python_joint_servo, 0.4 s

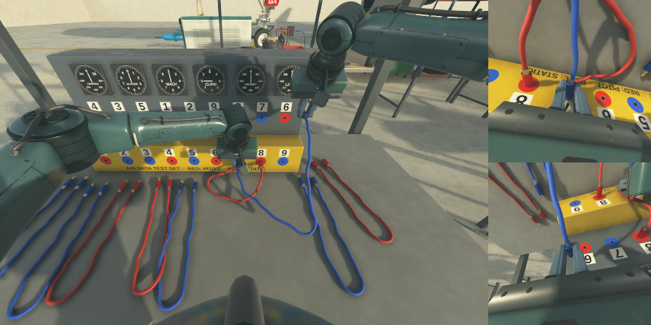R joints 114 33 -101 86 90 -79 53, 586 -163 229, 43 -1 -90, 1 100 0, 14. L joints 92 14 -98 81 71 -74 70, 575 20 57, 40 0 -92, 1 100 0, 14. Torso joints 354. Base. Head 0 40. Camera 113 1 443, 77 0 -64, 0 -100 0
right.servo_j([1.996, 0.584, -1.761, 1.498, 1.569, -1.375, 0.923])
right.gripper.move(0.014)
left.servo_j([1.601, 0.243, -1.717, 1.405, 1.234, -1.287, 1.229])
left.gripper.move(0.014)
torso.move(0.354)
base.move(0.000, 0.000, 0.000)
head.move(0.001, 0.691)

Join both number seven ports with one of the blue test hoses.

right.servo_j([1.996, 0.583, -1.760, 1.497, 1.570, -1.376, 0.922])
right.gripper.move(0.000)
left.servo_j([1.600, 0.255, -1.719, 1.437, 1.205, -1.277, 1.258])
left.gripper.move(0.028)
head.move(0.000, 0.690)
